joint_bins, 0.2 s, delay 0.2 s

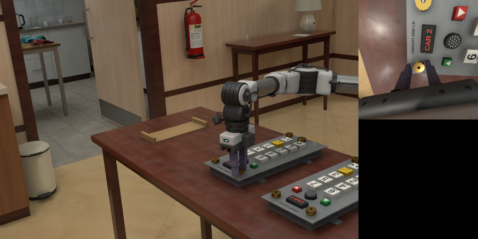R joints 44 95 -85 76 -86 97 -88, 842 -59 51, -1 0 -100, -86 -51 1, 32. Torso joints 572. Base. Camera 1336 1007 585, -28 -91 -30, -95 32 -8

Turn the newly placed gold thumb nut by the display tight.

128 128 128 128 127 128 42 73 128 128 128 128
